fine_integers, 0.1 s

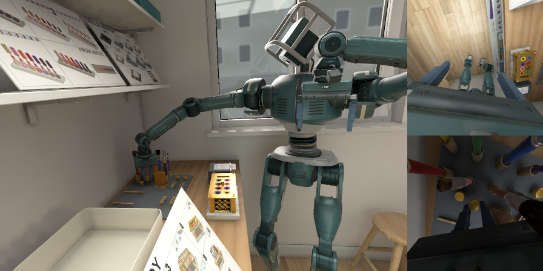R 394 -667 59, -8 -11 -99, -80 60 0, 23. L 402 112 379, 0 0 -100, 0 -100 0, 110. Base. Camera 1068 155 517, -80 -54 -24, -55 84 -6
39446,-66680,5935,13480,-26955,985,2321,40170,11155,37895,-31415,-27,-5,11000,0,0,0

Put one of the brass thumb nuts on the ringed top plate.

39369,-66375,10935,13471,-26955,962,12,40158,11169,37899,-31417,-26,-9,11000,7,9,-1
